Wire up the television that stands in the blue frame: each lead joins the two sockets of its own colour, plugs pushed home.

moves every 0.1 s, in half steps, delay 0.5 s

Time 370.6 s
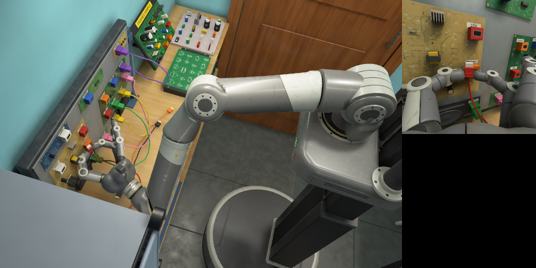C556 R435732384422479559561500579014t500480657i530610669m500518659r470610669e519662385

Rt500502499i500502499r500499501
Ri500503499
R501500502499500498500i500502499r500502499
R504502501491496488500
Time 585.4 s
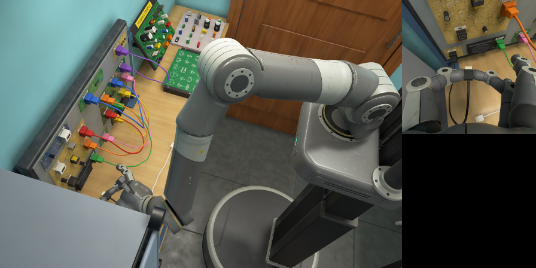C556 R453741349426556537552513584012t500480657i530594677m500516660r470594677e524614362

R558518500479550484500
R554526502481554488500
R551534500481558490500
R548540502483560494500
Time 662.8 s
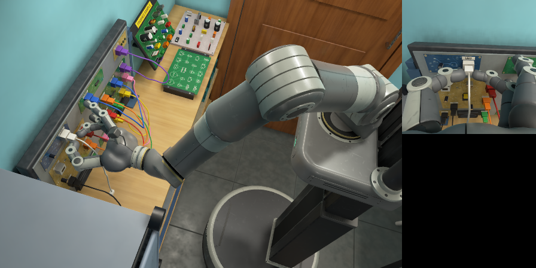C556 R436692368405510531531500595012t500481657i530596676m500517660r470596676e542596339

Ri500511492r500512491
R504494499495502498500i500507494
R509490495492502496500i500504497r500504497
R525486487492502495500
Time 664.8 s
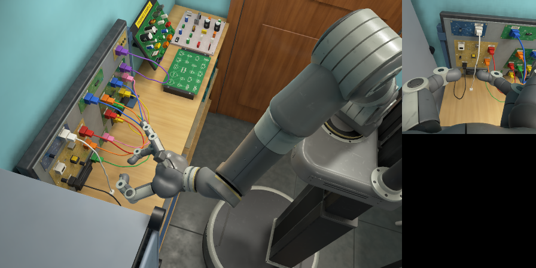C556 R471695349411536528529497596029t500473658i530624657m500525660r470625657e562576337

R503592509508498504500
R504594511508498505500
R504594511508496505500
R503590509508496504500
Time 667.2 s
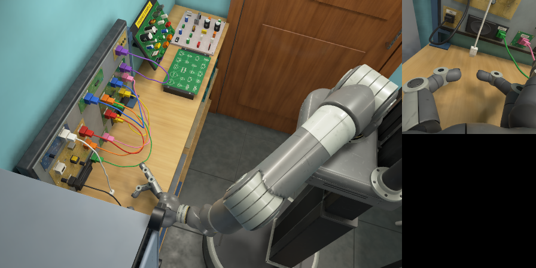C556 R469772358406520526522479595029t500473658i530624657m500525660r470625657e544663318

R479490508491504493500
R487486505488504491500
R491482503484504491500
R492482501483504489500
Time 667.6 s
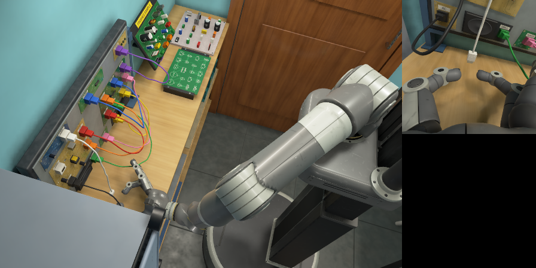C556 R459774362407523529525481595029t500473658i530624657m500525660r470625657e540663323

R492484503488502490500
R489486504490500491500
R487490505493500492500
R489492504495500493500
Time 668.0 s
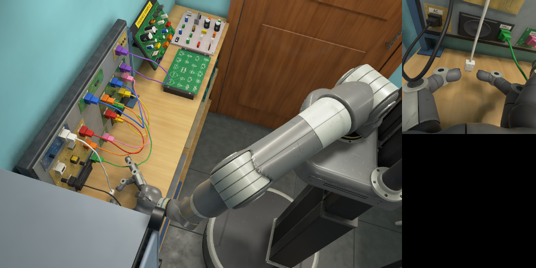C556 R455772363409529530527486595029t500473658i530624657m500525660r470625657e536656326

R491494503
R494496502499500498500
R498500501
hold
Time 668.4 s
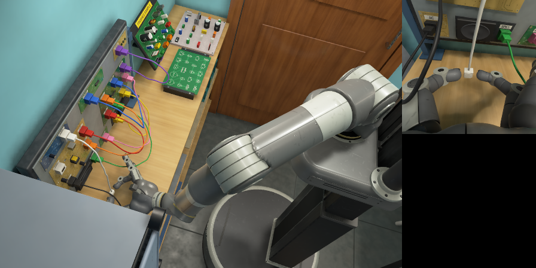C556 R452768364412539528528495596029t500473658i530624657m500525660r470625657e533646330

hold
Rt500504500m500496500
Rt500505500m500495500
hold
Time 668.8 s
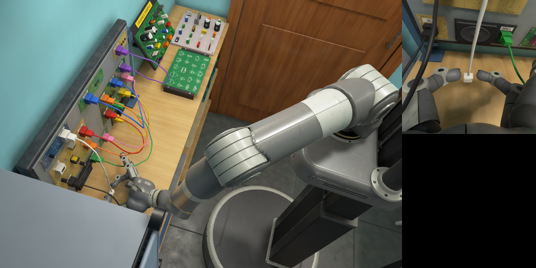C556 R450767364414542528528495596029t500473658i530624657m500525660r470625657e531643332

Rt500504500m500495500
Rt500503500m500495500
Rt500503500m500495500
Rt500503500m500495500
Rt500501499i500499501m500497499
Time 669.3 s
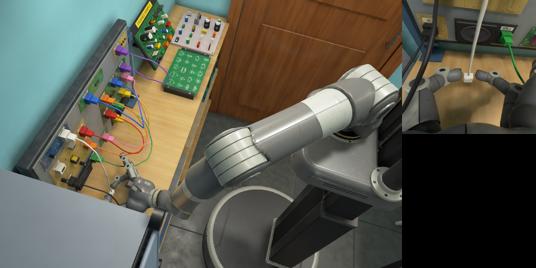C556 R450767364414542527528495596024t500475658i530624657m500522660r470625657e531643332

Rt500503498i500495505m500494497r500497503
Rt500505497i500493506m500491496r500492507
Ri500493506m500491496r500491508
R507498495505500502500i500492506m500492496r500491507
R515496488508498505500i500492506r500491507
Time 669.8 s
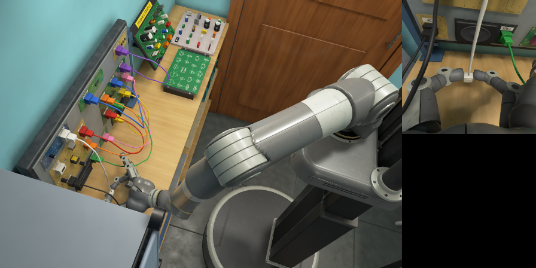C556 R450767364414542527528495596015t500479659i530624657m500517661r470625657e531643332

R523494481514498510500i500492506r500492505
R528492479519498512500t500505497i500492505m500492496r500493505
R533490479521496511500i500492505
R536490483521494511500r500495503
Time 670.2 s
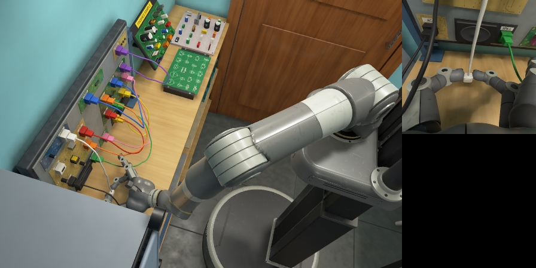C556 R450767364414542527528495596013t500479658i530618662m500516660r470619662e531643332

R541486483521494511500t500505498i500494504r500498501
R543484484521494511500
R541480485514496510500r500498501
R536478487505500507500i500500499
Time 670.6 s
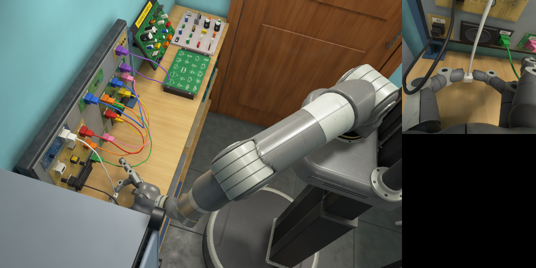C556 R455766361411534530527487595013t500479658i530610669m500516660r470609670e536647325

R531474486499502504500
R527470486496502506500i500501499r500497501
R520474486495502504500i500496502
R514480491494502502500i500494503r500497501
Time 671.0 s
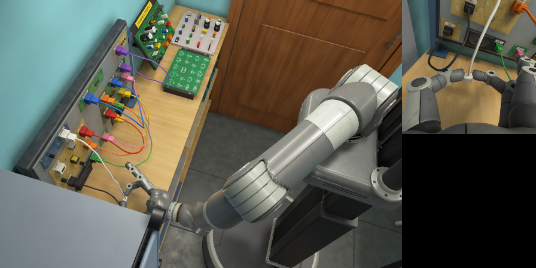C556 R464762357407522530524473593013t500480658i530602674m500516660r470605672e543652317

R507490495i500495502r500496502
Ri500497501r500495502
R500500500501500502500
hold
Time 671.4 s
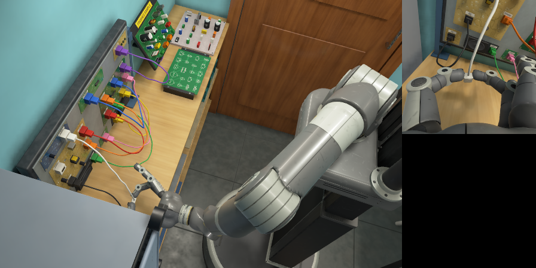C556 R471756353406517530525474593013t500480658i530602673m500516660r470602673e548649311

hold
R499488498498500501500
R498474494494500502500
R494460489491500505500
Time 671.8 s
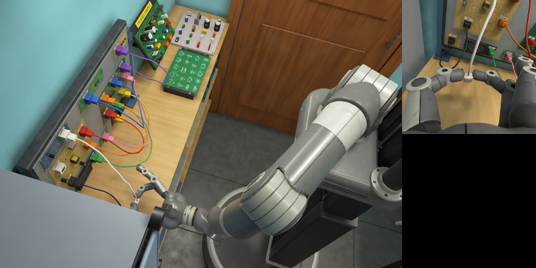C556 R473754352406518531526476594013t500480658i530596676m500516660r470598675e549646310

R493448486488500507500e501456502
R492442484488500507500
R490438484488500509500
R486438486490500512500
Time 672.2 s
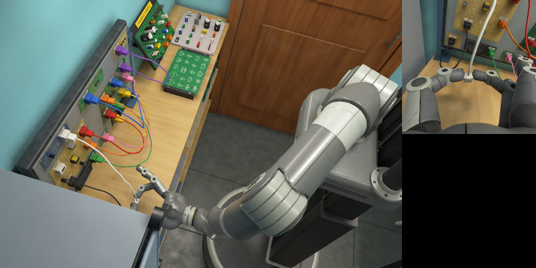C556 R473753352406517530526477594013t500480658i530595676m500516660r470595676e549645310

R481442490489500517500
R472440493490502521500
R464438494494504525500
R458440496495506527500
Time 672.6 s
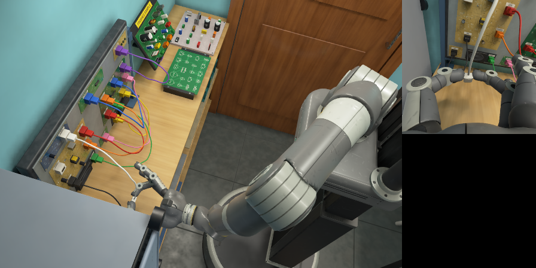C556 R471742349406515529527486595013t500480658i530595676m500516660r470595676e550635310

R456444501498508529500
R456452503503508526500
R457460505506508523500e489528504
R452464509509508524500e481536511
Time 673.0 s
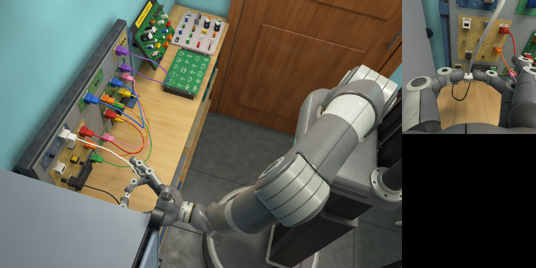C556 R467728346404507529528497596013t500480658i530595676m500516660r470595676e552628309

R447464513511508526500e481548511
R445468514513510525500
R445468512515510524500
R447474513515508522500
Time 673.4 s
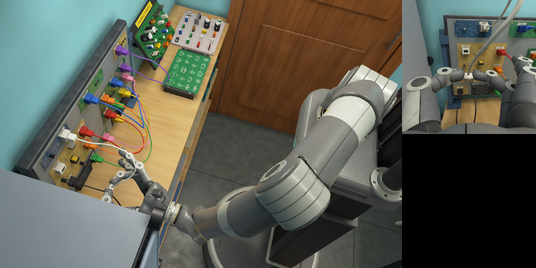C556 R458716346406490533533504594013t500480658i530595676m500516660r470595676e553631308

R453478511513506519500
R467484508511504513500
R481490505507502508500
hold
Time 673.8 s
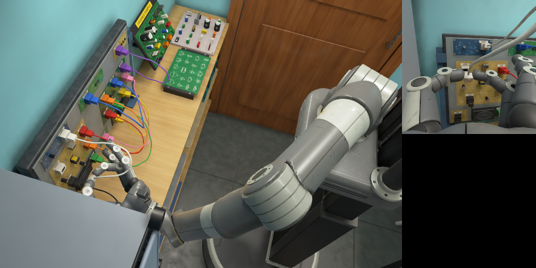C556 R446707349414467538539504592013t500480658i530595676m500516660r470595676e548641311

R498498501
hold
hold
R502506499
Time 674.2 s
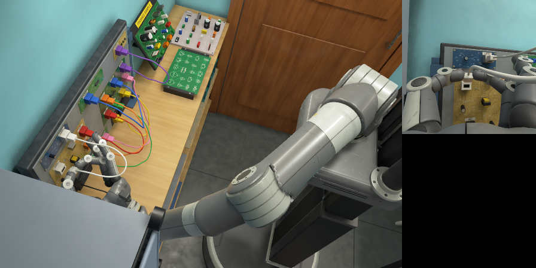C556 R436701351422452539544500590013t500480658i530595676m500516660r470595676e544652316

R502510499
R491504503
R477496508
R471498508
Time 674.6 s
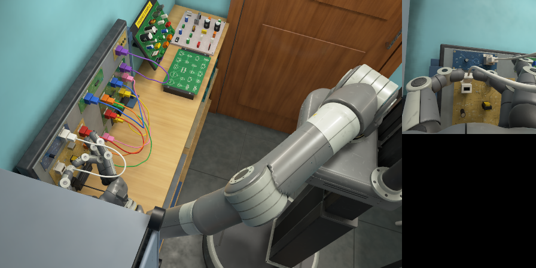C556 R435701351422450538544500590013t500480658i530595676m500516660r470595676e543654317

R476502509
R487506505
R496508501
R502510499
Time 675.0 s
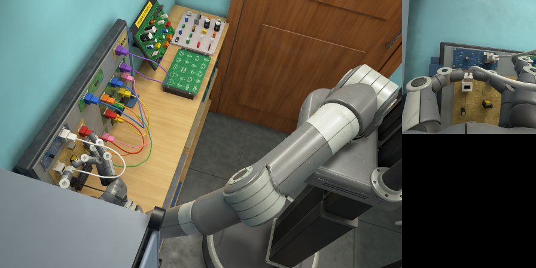C556 R433702351422450538544500590013t500480658i530595676m500516660r470595676e543655317

R506510498
R508510499500498500500
R506512500500496500500
R502510499
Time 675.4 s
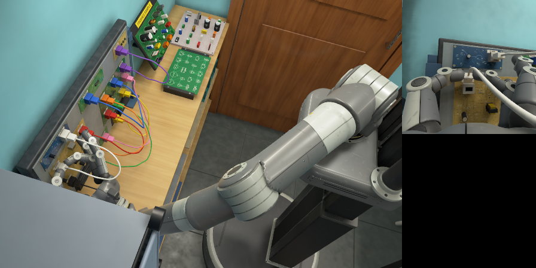C556 R429703353422450538544500590013t500480658i530595676m500516660r470595676e540657321

R500510500500498500500
R501512502
R501512502499498498500
R499506503493498488500
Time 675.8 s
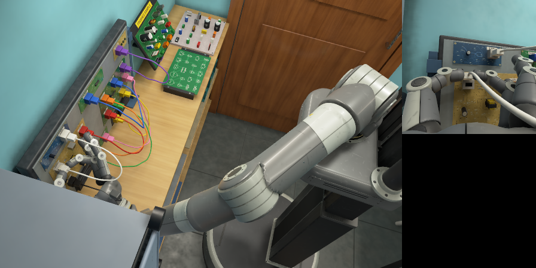C556 R430705352422450538543500590013t500480658i530595676m500516660r470595676e541659320

R499500503489498476500
R500498500488498473500
R500500500488498473500
R501502502487498471500
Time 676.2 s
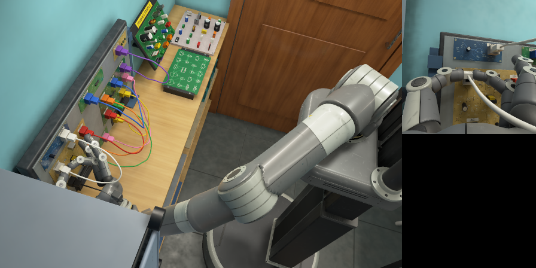C556 R430707352422450536542500591013t500480658i530595676m500516660r470595676e541661321

R501500502487498471500e495416510
R501500502487498471500
R501500502488498473500
R506496500494498483500
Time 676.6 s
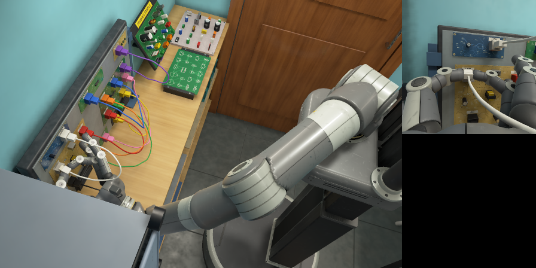C556 R430708353415464538541500591013t500479658i530595676m500516660r470595676e541650318

R510494498
R508496497
R502498499
hold
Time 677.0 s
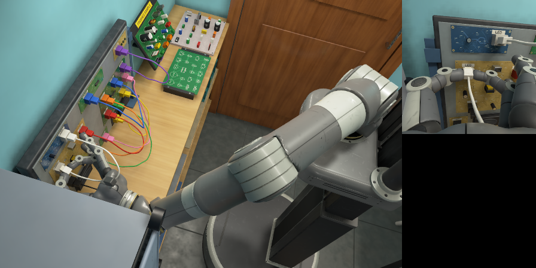C556 R430709353408490539539500592013t500480658i530595676m500516660r470595676e541631320

hold
R506504500t500507496i500502499m500489494r500502499
R513508500500496500500t500514493i500505497m500479488r500505497
R511514502500492500500t500521487i500504498m500469478r500505498
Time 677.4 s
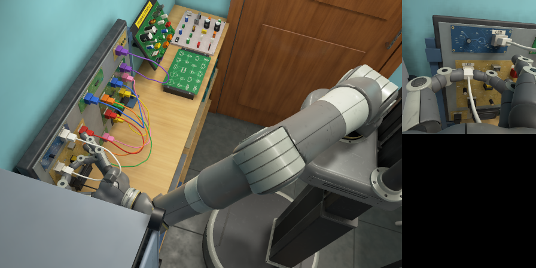C556 R432708352408495538538500593013t500480658i530595676m500516660r470595676e542624321

R506516504500490500500t500521487i500501500m500468477r500501500
R503510503t500521487i500498501m500468477r500497501
R500502500i500496502r500496502
Rr500497501
Ri500498501r500498501
